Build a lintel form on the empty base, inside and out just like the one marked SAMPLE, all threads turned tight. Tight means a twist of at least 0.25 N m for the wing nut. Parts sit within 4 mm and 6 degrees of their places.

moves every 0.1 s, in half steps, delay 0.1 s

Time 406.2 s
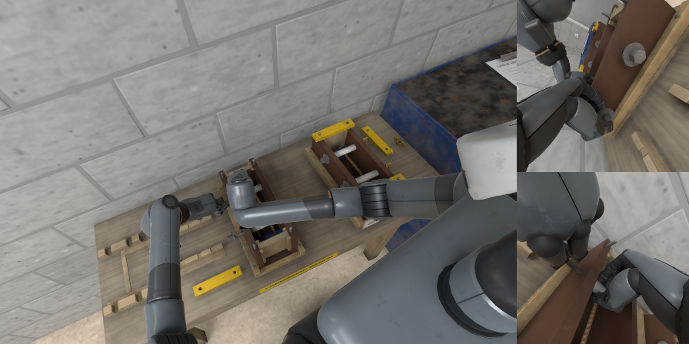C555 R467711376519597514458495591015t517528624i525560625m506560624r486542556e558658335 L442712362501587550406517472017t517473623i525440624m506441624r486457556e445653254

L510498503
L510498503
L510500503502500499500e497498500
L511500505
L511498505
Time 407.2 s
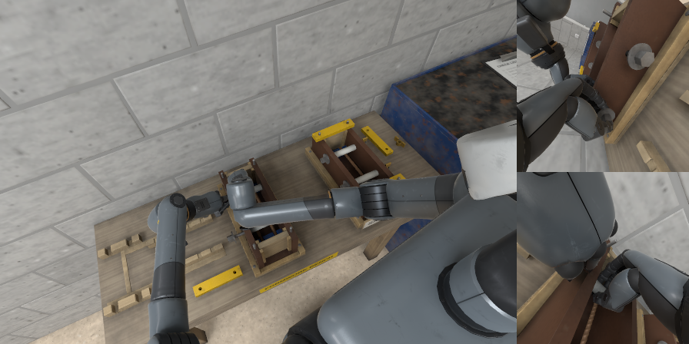C555 R467711376519597514458495591016t517528624i525560625m506560624r486542556e558658335 L447712364501586551406518472017t517473623i525440624m506441624r486457556e446653254

hold
Rt501516496i499490497m500493497 L500502500500500500500t502483496i500507498m500507497
R502502499t500501500i500499500m500499500 Lt499500500i500501500m500501500
Rt500499500i500501500m500501500 Lt500501500i500499500m500499500
Rt500499500i500502500m500502500 Lt500501500i500498500m500498500
Rt500499499i500502499m500502499 Lt501501500i500498500m500498500
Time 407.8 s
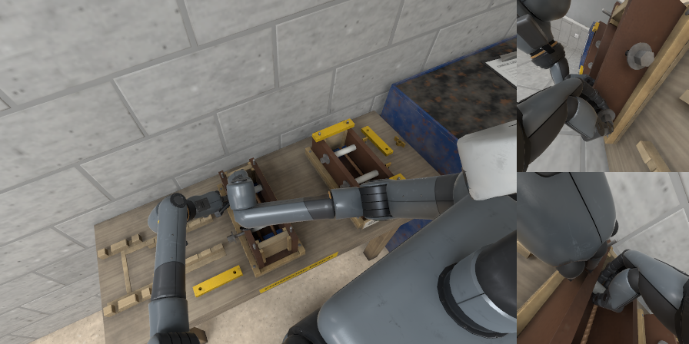C555 R467711376519597514458495591020t517525624i525562626m506562625r486542556e558658335 L447712364501586551405518472021t517476624i525438624m506439624r486457556e446653254

R500498500t500498499i500502499m500503499 Lt501502500i500497500m500497500
R500490500t500493499i501510499m500508500r500499504 L500492497t500507499i501491500m500490500r500501504
R500482500t500490500i501514500m500513501r500498506 L502484496t500511499i501486500m500485500r500501505
R501472502t500486500i502517500m500516500r500498508 L501474492499500498500t500514500i502482500m500481500r500501505
R501460502t500487501i501515500m500515500 L501464487498498497500i501485500m500483500r500501505
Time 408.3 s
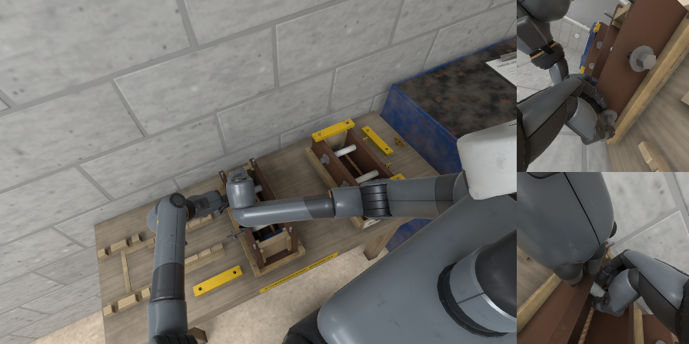C555 R467707376519597514458495591048t517513623i526578625m506577625r487540563e559658335 L447707363502587550406518472051t517489623i526421625m506422624r487458562e445653252

R507448502t500493500r500500504 L501460484495494494500t500505500m500485500r500501505
R516442508497502500500 L501464484493488488500m500494500r500501504
R533444518494502499500m500502500r500500502e526494528 L499472486490484483500m500499500
R551452525492502499500e541498532 L499480488486480481500m500502500
R570460535492502499500e553506525 L498486491483476477500m500502500
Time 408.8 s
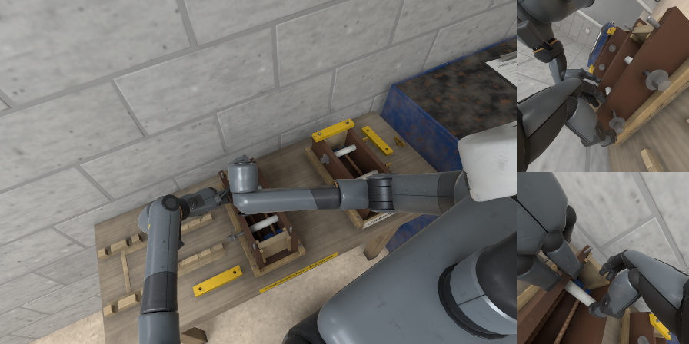C555 R474693379519598510459498591060t517509623i527585625m506585625r487540566e565657340 L446700359507590543413526459061t517491623i527415624m506413624r487460566e443651247

R585470542490502497500e564510520 L500492493485474476500
R594476543493502498500e571508515 L499494496483474477500m500501500
R597482541495502496500e574506510 L496496498485474479500
R599488537498502494500e575504507 L494498499485474479500
R599490537500500493500e576502506 L496500501485474479500
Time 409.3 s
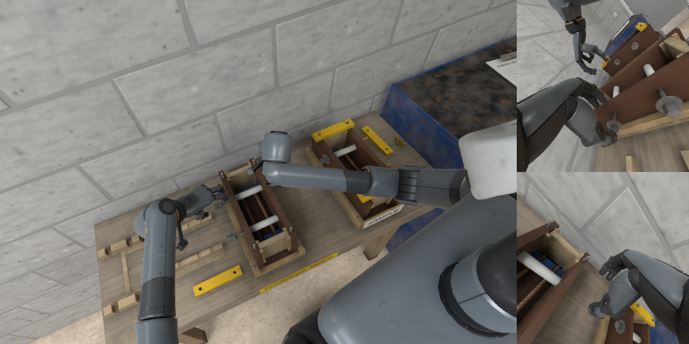C555 R500687390521598504461504592060t517509623i527585625m506585625r487540567e585659344 L446699358517593532433535434060t517491623i527415624m506415624r487460566e443652244

R599492534500500493500e577500500 L494500502486474481500
R603492531501500492500e579496496 L494502502484474482500
R603494529504500492500e580492494 L495502504484472482500
R603496526504500492500 L495504506486472481500
R601496523506500491500 L495504506486472481500
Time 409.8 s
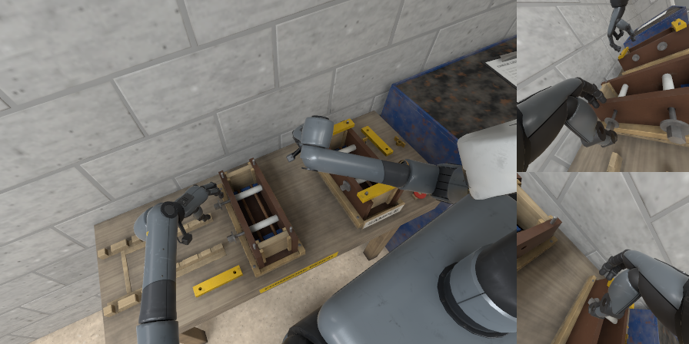C555 R528686399528596506461505592060t517509623i527585625m506585625r487540567e607658342 L445699358528593523460533415060t517491623i527415624m506415624r487460566e444652243

R601496520507500490500 L493506508484472482500
R603498516511498487500 L493506508486472481500
R604500513512498486500 L493506508486472481500
R604500510514498485500e580464471 L493506508485472483500
R604500506515498484500e582458467 L493506508485472483500
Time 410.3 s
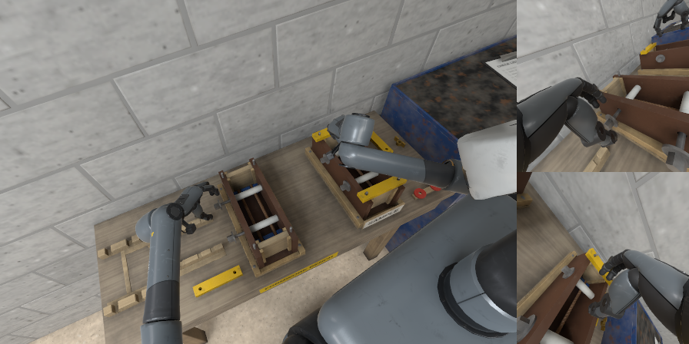C555 R557685403538591517460500591060t517509623i527585625m506585625r487540567e630651334 L443701360539590519490524404060t517491623i527415624m506415624r487460566e445653244

R603502501517498483500e576456459 L493508508487472482500
R599504497520498480500e570454453 L493508508487470482500
R586504492520498483500e558456457 L495508506487470482500
R570506491517498485500 L495508506487472482500
R551506492512498489500 L493510508486472481500
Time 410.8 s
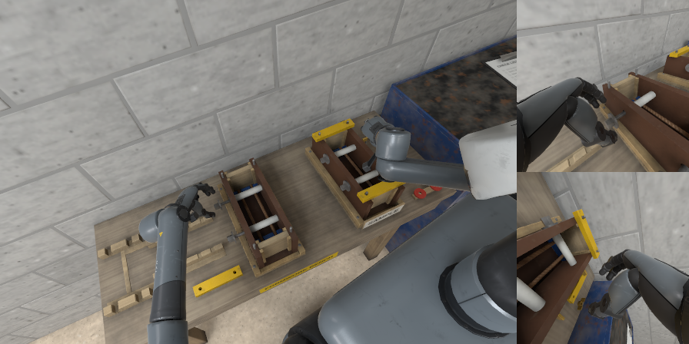C555 R583685403551580532457491590060t517509623i527585625m506585625r487540567e648639323 L442703362549585519520510403060t517491623i527415624m506415624r487460566e447655244

R531506495507500492500 L493508508487470482500
R514502499505500496500 L495508506487470482500
L496508505487472482500
R500500500 L498506504488474484500
L500504503491478487500
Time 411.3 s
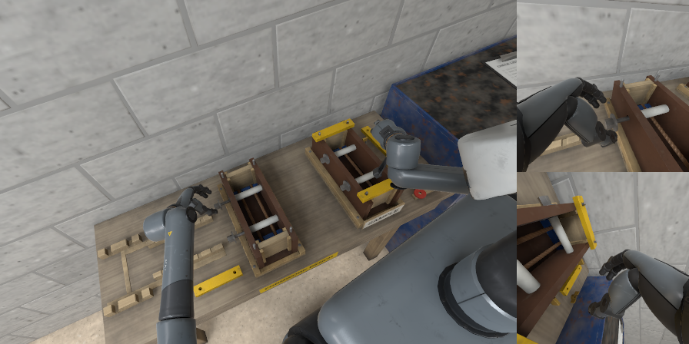C555 R587686402553577536456489589060t517509623i527585625m506585625r487540567e650637320 L441705364558578523546492412060t517491623i527415624m506415624r487460566e450658245

L498502501494484492500
L498502501496490495500
L500502500498494497500
hold
hold
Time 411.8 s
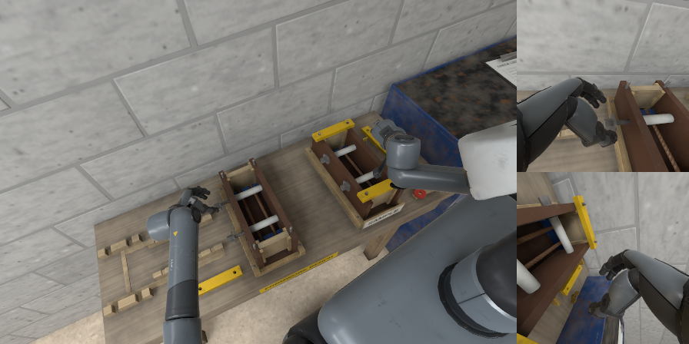C555 R587686402553577536456489589060t517509623i527585625m506585625r487540567e650637320 L441705365559576526553487417060t517491623i527415624m506415624r487460566e452659245

hold
Rt500499500i500501500m500499500
Rt500495501i501506501m500488496
Rt499487501i501513501m500471482
Rt500482499i502517499m500465464
Rt500484498i501513498m500472460
Rm500487472
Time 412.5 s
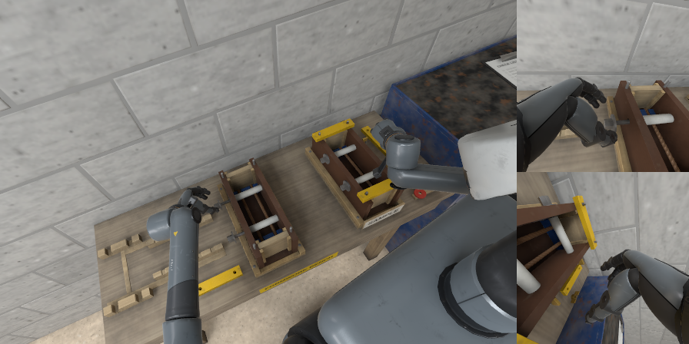C555 R587686402553577536456489589067t517491623i529603625m506548591r487540567e650637320 L441705365559576526553487416060t517491623i527415624m506415624r487460566e452659245

hold
Rm500499494
Rm500500496
hold
hold
Lt500501501i500499501m500501500
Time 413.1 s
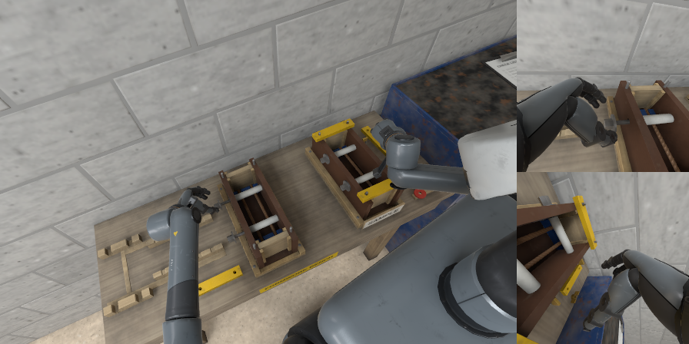C555 R587686402553577536456489589071t517487622i529605624m506544575r487540567e650637320 L441705365559576526553487416061t517492623i527415625m506415624r487460566e452659245

Lt500505501i501494501m500511498
Lt499513501i501487501m500532480
Lt500518499i502484499m500538462
Lt500516497i501486498m500527457
Lm500511471
hold
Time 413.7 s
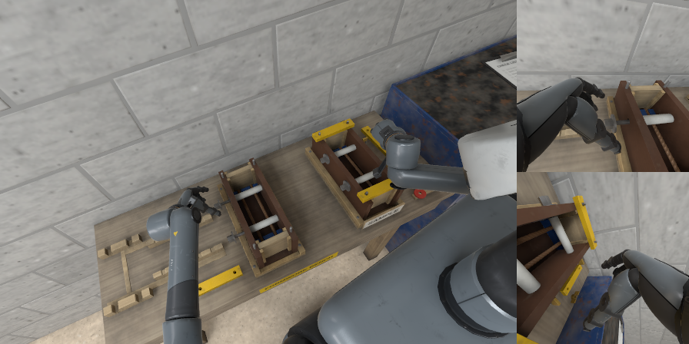C555 R587686402553577536456489589071t517487622i529605624m506544575r487540567e650637320 L441705365559576526553487416068t517510623i529396624m506455583r487460566e452659245

Lm500501495
hold
hold
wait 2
R510500503500500503500t500510502i499496501 Lt500488502i499504501
R522498506499498506500t500516502i499490501 Lt500483502i499510501
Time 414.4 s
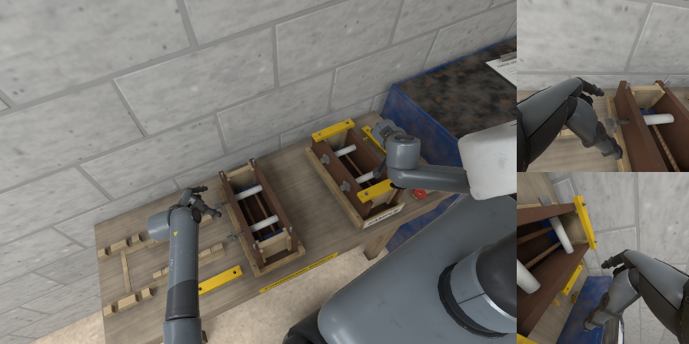C555 R587686402553577536456489589070t517487622i529605624m506544575r487540567e651637320 L441705365559576526553487416071t517513622i529394624m506456575r487460566e452659245

R539500506497494510500t500516501i499489501 Lt500483502i499511501
R552504506496492515500t500505500i499488500 Lt500487500i499513500
R568514505496490518500t500503500i500496500 Lt500494500i499512500
R579524499496490518500i500496500 Lt500496500i500502500
R578538488497492517500t500506500m500500499 Lt500488499i499509500m500500499r500500499
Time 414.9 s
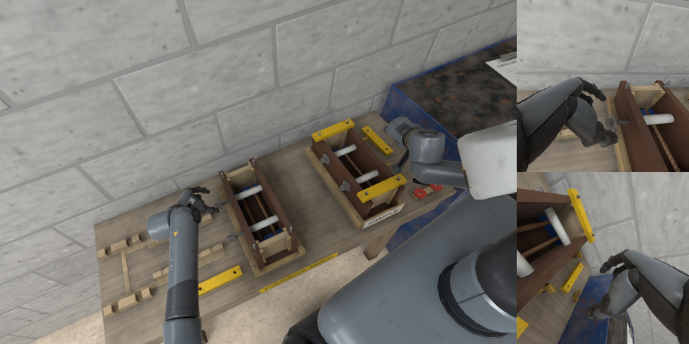C555 R601689404541584536452486586048t517503624i528590625m506544575r487540567e659625307 L441705365559576526553487416041t517492624i527413625m506456575r487460566e452659246

R571550478497494512500t500513500i499490500m500500497r500500498 Lt500498500i500503500m500499500r500500501
R558560465t500501500i500499500m500500499r500501500e500510436 Li500505500m500500501
R544564455t500497500m500500501r500500501e489528434 Lm500500501r500500501
R531570447502502496500t500493500r500500501e476544431 Lt500502500
R520572443503506490500i500501500m500500501e466554430
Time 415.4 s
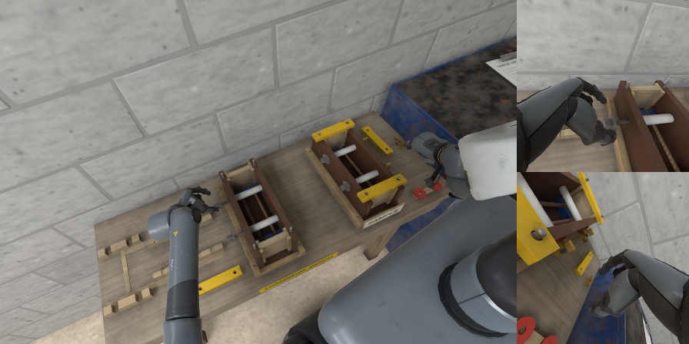C555 R617704395534587536450484585042t517507624i527587625m506544575r487540567e658630288 L441705365559576526553487416036t517490624i527417625m506456575r487460567e452659245

R512570442504508485500e458556436
R504566445504510482500e454554444
R498556454504510482500e458546459
R495542466504508485500
R496526478503506488500
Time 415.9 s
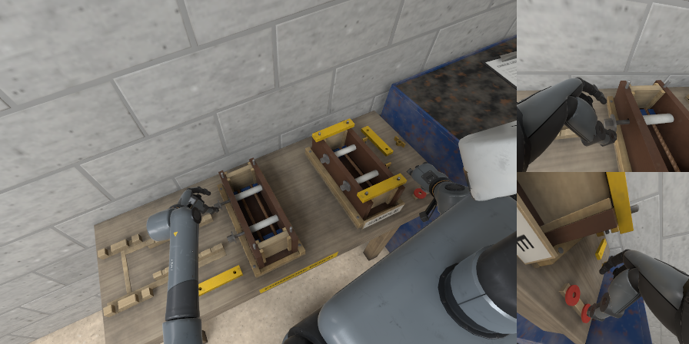C555 R619722380550579536455488589045t517504624i527588625m506544575r487540567e646643275 L441705365559576526553487416037t517490623i527418625m506456575r487460567e452659245

R496514488501504492500
R499506496
R499502498
R502500499502500499500
hold
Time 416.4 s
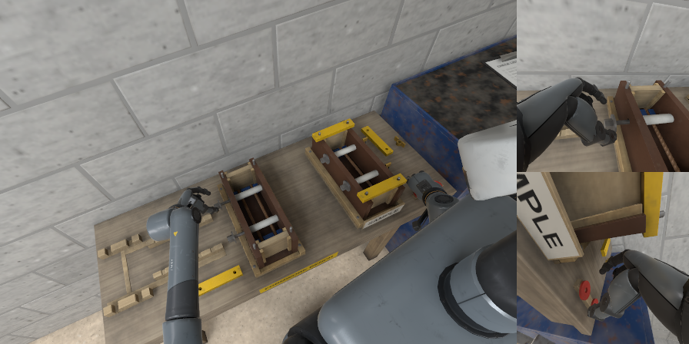C555 R619724378554577535456489589045t517504624i527588625m506544575r487540567e644645274 L441705365559576526553487416037t517490623i527418625m506456575r487460567e452659245

R500500500
hold
hold
R500504500t500501500i500498500 L500502500t500497500i500503500
R501506502t500503500i500496500 L500506500t500495500i499505500
R501512502498500501500 L503512500
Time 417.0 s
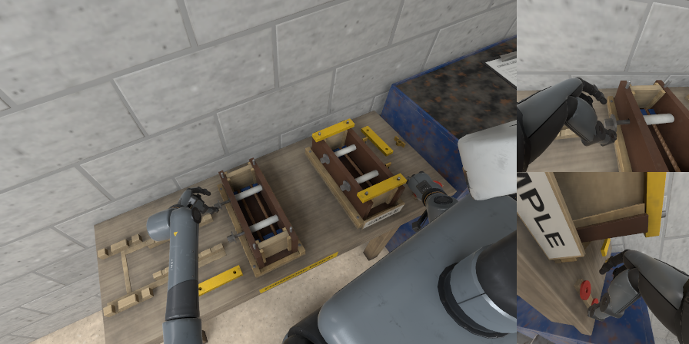C555 R619725378554576536456489589042t517506624i527585625m506544575r487540567e644646274 L441706365559576526553487416032t517487623i526421625m506456575r487460567e452659246

R504516502i500496500 L503516500t500496500i499505500
R504520502t500502500i500496500 L504520499498500501500t500497500i499505500
R504522502t500502500i500496500 L504522499t500497500i499505500
R504522502t500502500i500495500 L506524501t500497500i499505500
R504518502t500502500i500495500 L504522502t500496500i499506500
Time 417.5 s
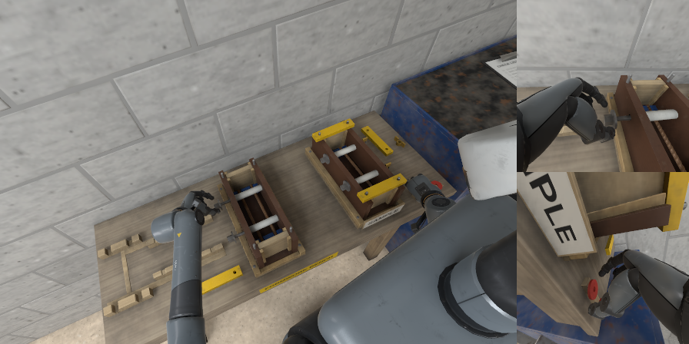C555 R620730379554577535456489589037t517508624i527580625m506544575r487540567e642648275 L442711365559577525553487416024t517483624i526428625m506456575r487460567e453660247

R502514503t500502500i500495500 L504516502t500496500i499506500
R502508503t500503500i500494500 L501510502t500496500i499506500
R501504502t500503500i500494500 Lt500496500i499506500
Rt500504500i500494500 L500500500t500496500i499506500
Rt500504500i500494500 Lt500496500i499506500
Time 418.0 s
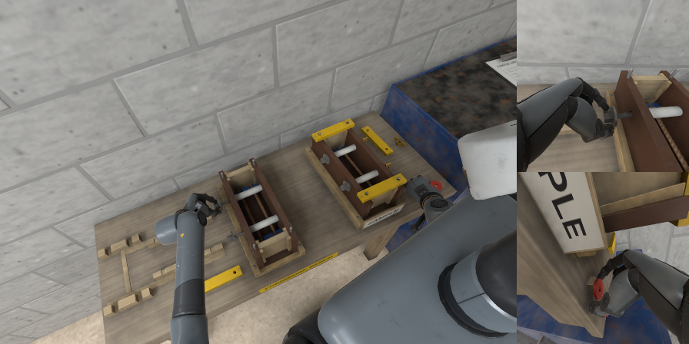C555 R620732380553577535456489589029t517512624i526571625m506544575r487540567e641649276 L442714365559577525553487416014t517477624i525437625m506456575r487460567e454661247

Rt500504500i500494500 Lt500495500i499506500
Rt500505500i500494500 Lt500495500i499506500
Rt500505500i500493500 Lt500495500i499507499
Ri500495498 Lt500497499i499506498m500500499
Rt500510499i499490497m500500497r500500498 Lt501491497i499511495m500500497r500500497
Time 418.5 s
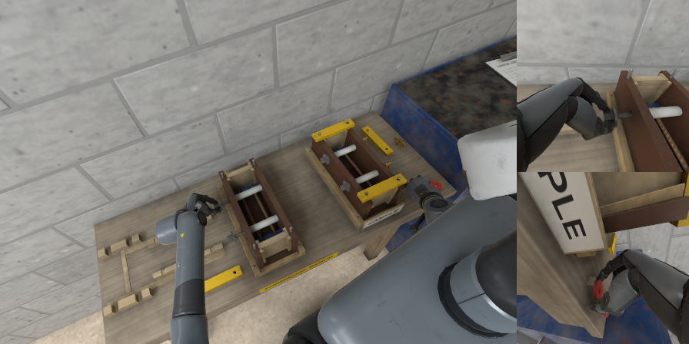C555 R620732380553577535456489589023t517515624i525565625m506544575r487540567e641649276 L442714365559577525553487417008t517474624i524443625m506456575r487460567e454661247

Rt501516497i499485494r500500497 Lt502484495i499515493
Rt502517497i499485495m500500497 Lm500500497r500500497
R502498499t503518497i499483495m500500497r500500497 L502500499t502483496i499515494m500500497r500500497
Rm500500497r500500497 Lm500500497r500500497
Rm500500497 Lm500500497r500500497
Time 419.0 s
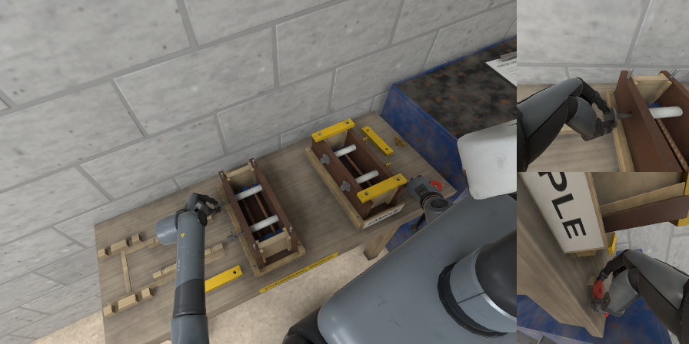C555 R620732379553577535456489589021t516517624i525565625m506544570r487540562e641649276 L443714365559577525554487417006t516472623i524443625m506456570r487459562e454661247

Ri499483494m500500497r500500497 Lm500500497r500500497
hold
Rm500500497r500500497 Lm500500497r500499497
R500494500 L503500500
R499486498500500503500t503518497m500500497r500501498 L506500501t503485496m500500497
R498472501499502506500 L510500503r500499499
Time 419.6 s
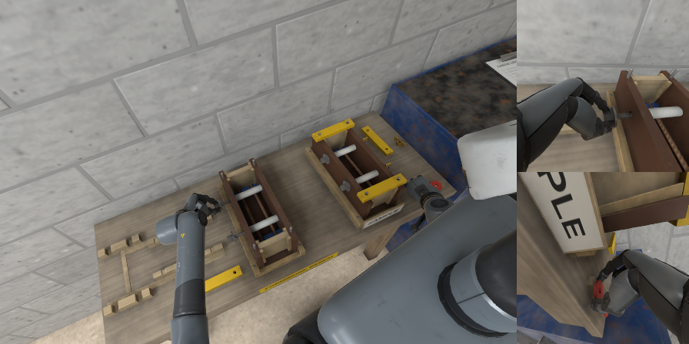C555 R620731380553577535456489589021t516517624i525564625m506544566r487540558e642648275 L443714365559577525554487417006t516472623i524443625m506456566r487459558e454661247

R498456504499502513500e523474498 L514500505
R496444508498500521500m500501499r500501499 L518500507m500499499r500499499
R491436512497500527500 L520500507
R483434515496500532500 L520500507
R477434519496500535500 L518500507
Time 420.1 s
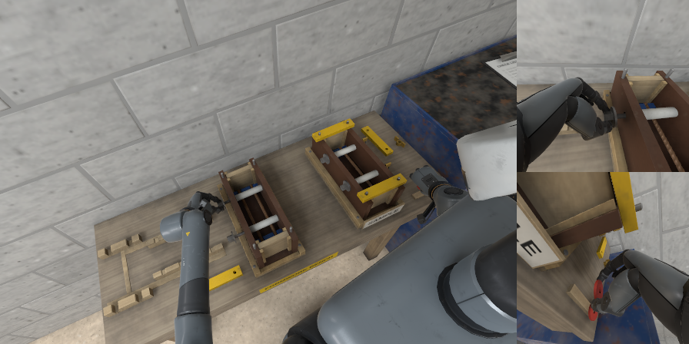C555 R617716382535588533460482590021t516517624i525564625m506545564r487542557e650639275 L447714367559577525554487417007t516472623i524443625m506455564r486457557e456662248

R469436525496500535500 L516500505
R461440528494500536500 L516500505
R455444530492498536500 L514500505
R450448530492498536500 L510500503
R443454530490496534500e521468556
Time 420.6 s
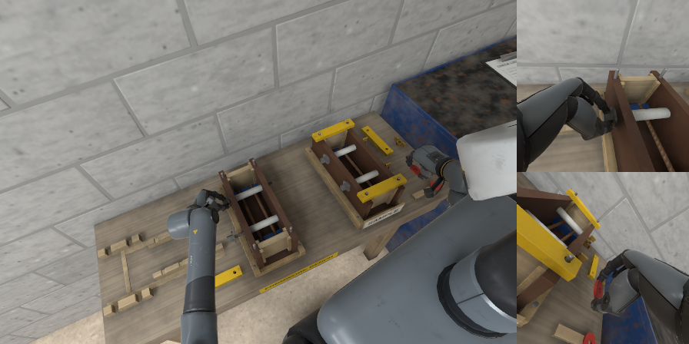C555 R607701389506596528466476591021t516517624i525564625m506545564r487542557e658629285 L450714369559577525554487417007t516472623i524443625m506455564r486457556e457663249

R436456532490496534500e517470564 L503500500
R428462531488496534500e511480566
R421468528485494533500e505486571
R416474527485494533500t504518497r500501500e498494571
R409482525485494531500e491500576
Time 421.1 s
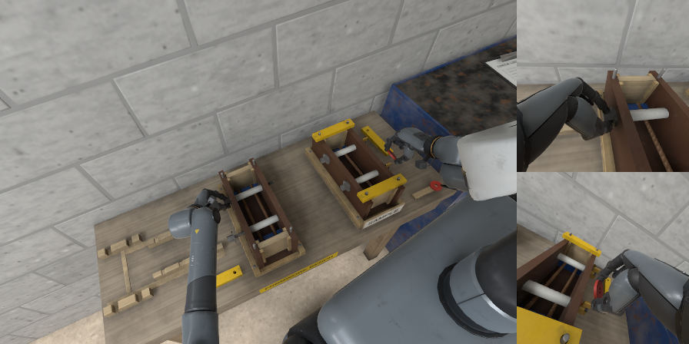C555 R586691397474595516470476593021t516517624i525564625m506545564r487542557e660623304 L451714369559577525554487417007t516472623i524443625m506455564r486457556e458663249

R405488520483494527500e485504578
R403494517479494525500e477512577
R402502512478494524500e470520574
R399508507478496521500e463528572
R401514503479496518500e457534564
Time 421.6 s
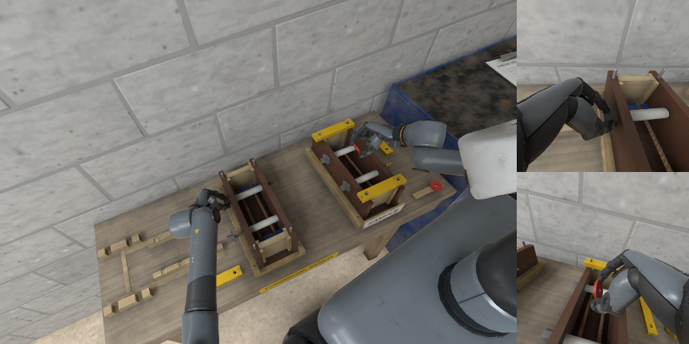C555 R555690401448585494470488595021t517517624i525564625m506545564r486543557e653628325 L451714369559577525554487417007t516472623i524443625m506455564r486457556e458663249

R400520499476496515500e449540560
R401528493475498513500e445544553
R400532489475498511500
R403536487476500508500
R405540483475500506500
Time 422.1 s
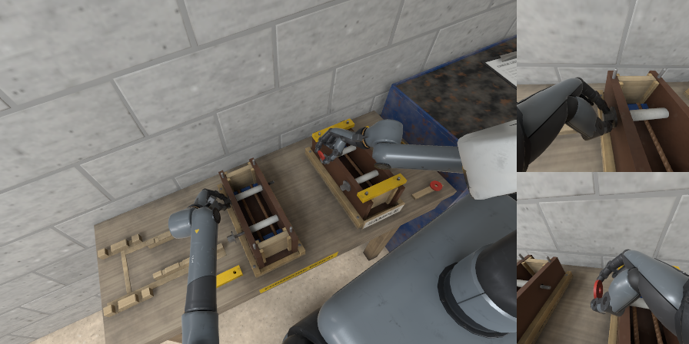C555 R529697399440576476468505595021t517517624i525564625m506545564r486543557e638640339 L451714369559577525554487417007t516472623i524443625m506455564r486457556e458663249

R407544479472502506500
R411548476472504503500
R419548475474504502500
R431544477477504499500
R449536481484502499500
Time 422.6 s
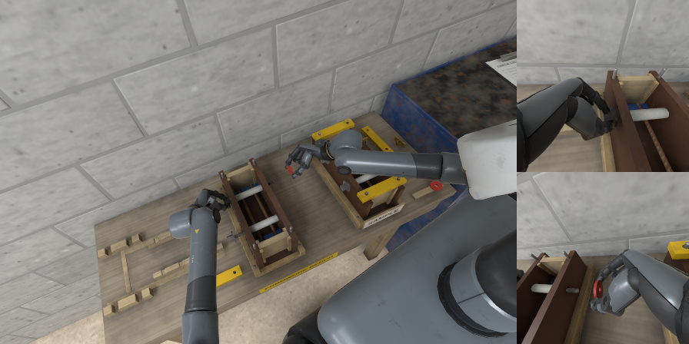C555 R505709392436565459469528591021t517517624i525564625m506545564r486543557e618652344 L451714369559577525554487417007t516472623i524443625m506455564r486457556e458663249

R469524488492502499500 Lt504484496
R484514495
R492506496
R499502498500500500500
hold
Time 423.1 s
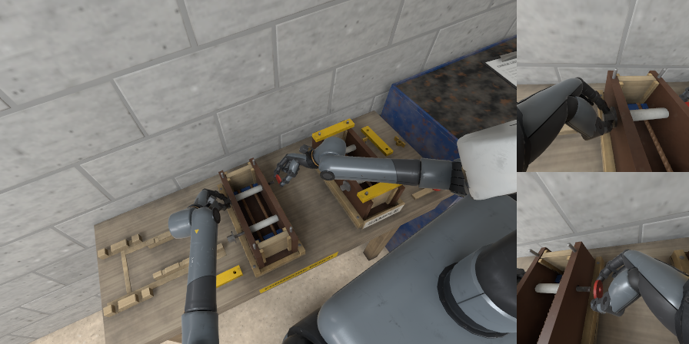C555 R498714389436563455471534589021t517517624i525564625m506545564r486543557e613655344 L451714369559577525553487417007t516472623i524443625m506455564r486457556e458663249

hold
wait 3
R499500498500502500500
R496500498
R490500497499502498500
R488500497
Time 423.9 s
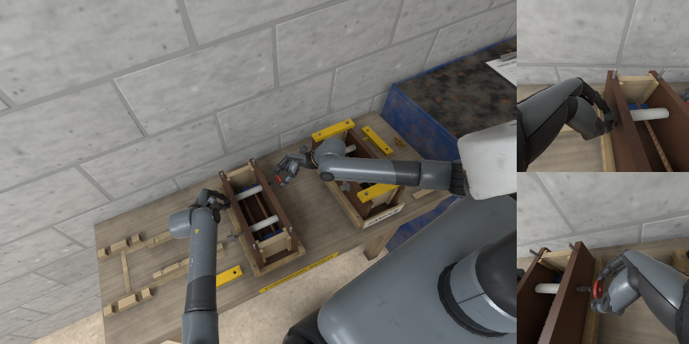C555 R497714389436563456472534590021t517517624i525564625m506545564r486543557e612655344 L451714369559577525553487417007t516472623i524443625m506455564r486457556e458663249

R484500495500502500500
R482498493
R484498492
R484500492
R481500491 Lt504489497i499511496
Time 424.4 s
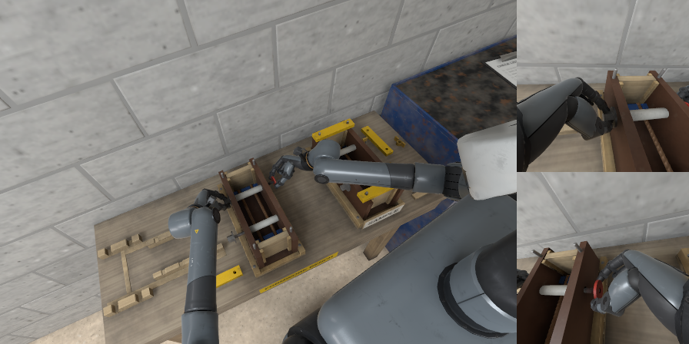C555 R493714388436563456473534590021t517517624i525564625m506545564r486543557e608657343 L451714369559577525553487417007t516472623i524443625m506455564r486457556e458663249

R482500493e488502504
R486500495
R492498496 Lt503491498i499509497
Lt502493498i499507497
hold
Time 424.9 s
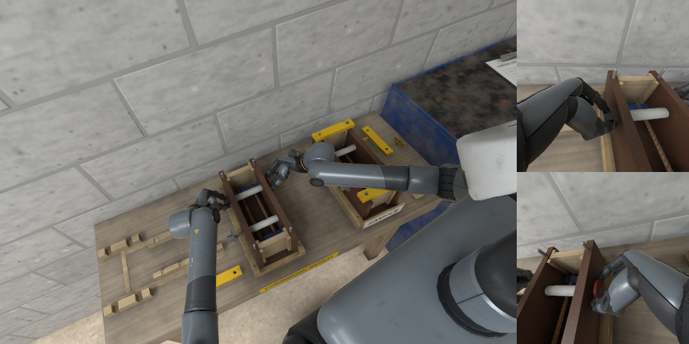C555 R489714386436563457473534590021t516517624i525564625m506545564r486543557e606658343 L451714369559577525553487417007t517472623i524443625m506455564r486457556e457663249

hold
Lt503493499i499508498r500500501
R499500498t504513498i499487496
Rt501504500i499495499
R499502498t500499500i500501500 Lt502492498
Rt500499500i500501500 Lt502490497i499510496r500500499
Rt500498500i500502500 Lt502488497i499512495
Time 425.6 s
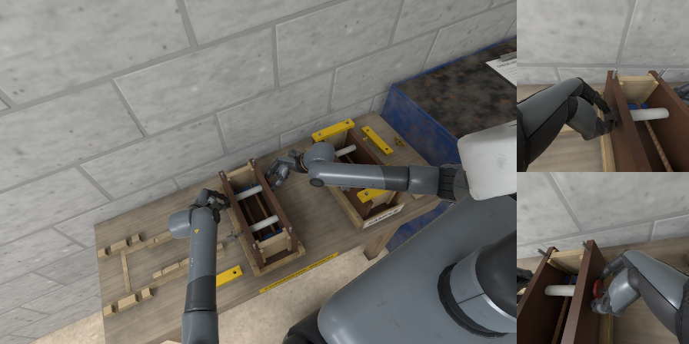C555 R489714386436563456473534590025t516515624i525566625m506545564r486543557e606658343 L451714369559577525553487417007t517473623i524443625m506455564r486457557e457663249

Rt500498500i500502500 Lt503487497i499513495
Rt501495500i501507500m500500502r500499501 Lt503486497i499514495
R503494500t501490500i502517499m500499505r500499505
R510488503t502490500i502518499m500498507r500497507
R519482509500502500500t501492499i501509499m500499508r500498507 Lt503486496i499514494
R529476513502504499500t500499500i500501500r500499505
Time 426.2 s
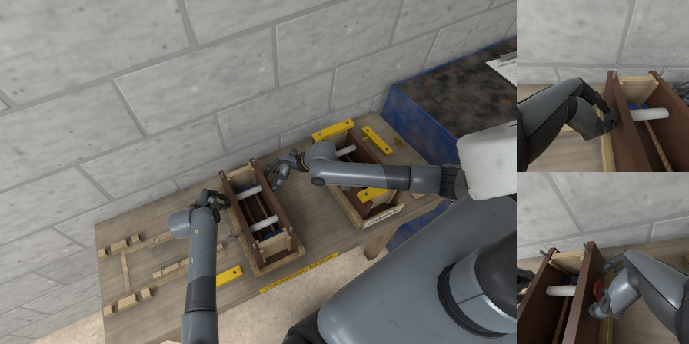C555 R491712387435563457473534590043t517505624i527584625m506543571r487540563e608657343 L451714369559577525553487417007t517472623i524443625m506455564r486457556e458663249

R539466516502508496500t500504500i500497500m500501504r500500503 Lt502491498i499510496
R546458518504514495500t500506500 Lt502493499i499507498
R553450521508522494500t500507500i500498500r500500501
R559448523508526491500 Lt502493498
R563444525508528491500 Li499508497r500500501
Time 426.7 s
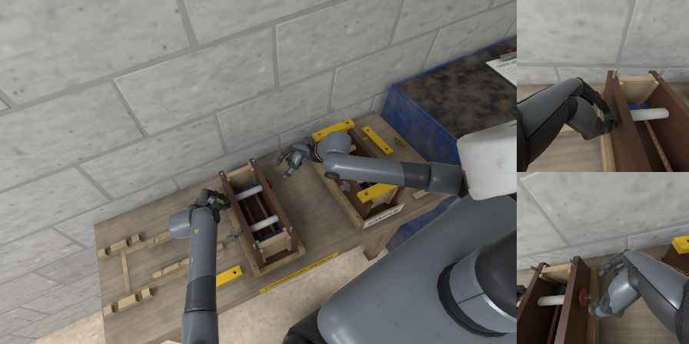C555 R507698394433569474493530595034t517511623i527580625m506544575r487540566e619656339 L451714369559577525553487417008t517472623i524442626m506455564r486457556e457663249

R566440529510530490500
R570440531509528488500e536484488
R571440532507528490500e536478496
R572440534508526491500e535476497
R573442535507522490500
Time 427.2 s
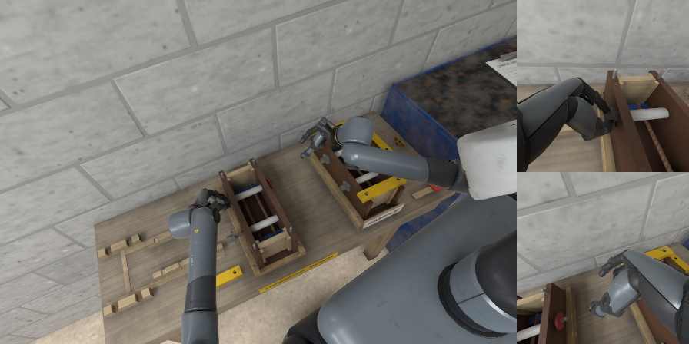C555 R524684402435576496519522596034t517512623i527580625m506544575r487540567e629651335 L451714369559577525553487417008t517473623i524442625m506455564r486457557e458663249

R574442540506520491500 Lt501492498
R574444540506520491500 Lr500500499
R574446543506518491500
R575448544504516492500e529464506 Li499509497
R574452547502514493500e529462506
